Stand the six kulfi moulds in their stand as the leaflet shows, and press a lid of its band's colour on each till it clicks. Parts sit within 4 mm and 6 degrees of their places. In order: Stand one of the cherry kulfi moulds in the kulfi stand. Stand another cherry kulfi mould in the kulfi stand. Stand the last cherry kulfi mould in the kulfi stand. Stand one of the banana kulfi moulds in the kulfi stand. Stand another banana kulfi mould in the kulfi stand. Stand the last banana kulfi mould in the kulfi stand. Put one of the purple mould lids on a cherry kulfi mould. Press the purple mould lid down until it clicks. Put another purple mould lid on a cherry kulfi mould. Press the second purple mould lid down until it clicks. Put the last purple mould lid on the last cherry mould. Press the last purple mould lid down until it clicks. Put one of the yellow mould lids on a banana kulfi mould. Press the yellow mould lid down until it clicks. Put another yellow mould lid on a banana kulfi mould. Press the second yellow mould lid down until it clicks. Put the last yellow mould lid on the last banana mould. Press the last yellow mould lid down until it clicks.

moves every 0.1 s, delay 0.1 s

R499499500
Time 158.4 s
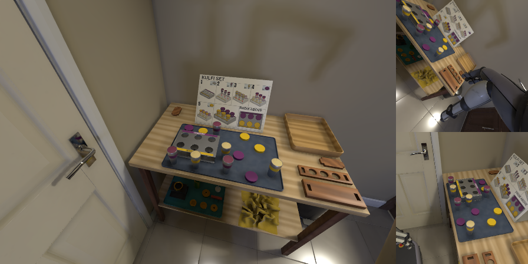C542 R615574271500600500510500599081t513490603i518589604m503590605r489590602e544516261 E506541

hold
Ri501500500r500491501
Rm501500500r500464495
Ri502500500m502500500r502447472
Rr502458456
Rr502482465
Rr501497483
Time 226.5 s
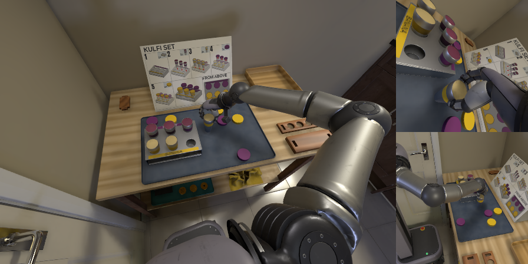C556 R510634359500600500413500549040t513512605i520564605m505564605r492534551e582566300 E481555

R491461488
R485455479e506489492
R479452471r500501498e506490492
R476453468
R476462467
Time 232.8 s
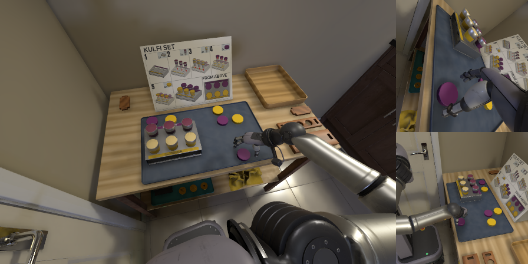C556 R547645327499600500413499549073t513496605i520582605m505582605r491534555e604587254 E481555

R499523501t500504500i500495500m500496500
R499520501t500503500i500496500m500495500
R499512500t500504500i500495500
R499505499m500495500
Rt500503500i500496500m500495500
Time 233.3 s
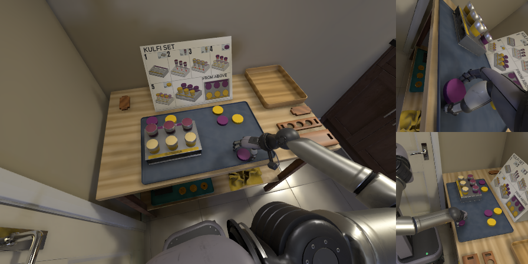C556 R547653327499600500413499549060t513503605i520574605m505575605r491534555e604586257 E481555

Rt500503500i500495500m500495500
Rt500504500m500495500
Ri500495500m500495500
Rt500504500i500495500m500495500
Rt500499500i500500499m500499500
Rt500508500i500498500m500497499r500500499
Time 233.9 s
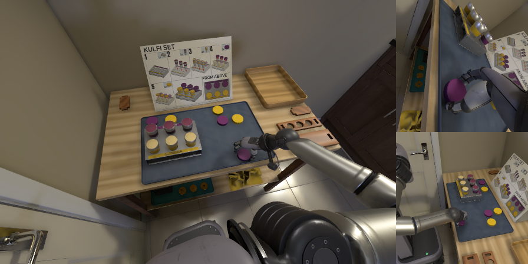C556 R547653327499600500413499549050t513505605i520568605m505568606r491534555e604586256 E481555

Rt500516499i499494500m500494498r500500497
Rt501522498i499491500m500491498
Ri499490499r500500498
Rt501521497i499489498m500489497r500500498
R499498500r500500498
R496490502m500489498r500500498
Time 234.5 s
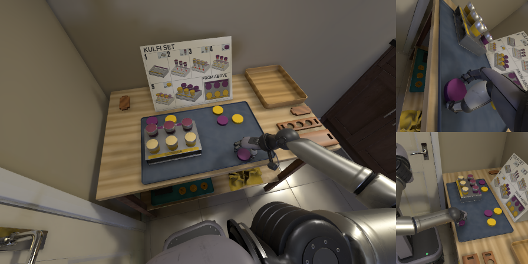C556 R547653327499600500413499549048t513507605i520568605m505567605r491534551e604586256 E481555

R491480504
R479474509m500490498r500501498
R466472514
R456473519
R451473521r500501498
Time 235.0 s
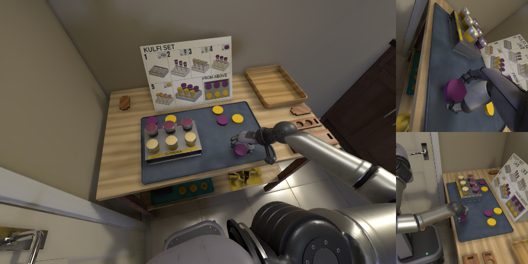C556 R539644330499600500413499550048t513507605i520568605m505567605r491535549e603583265 E481555

R448473522
R448473522
R448473522
R448473522
R448473522
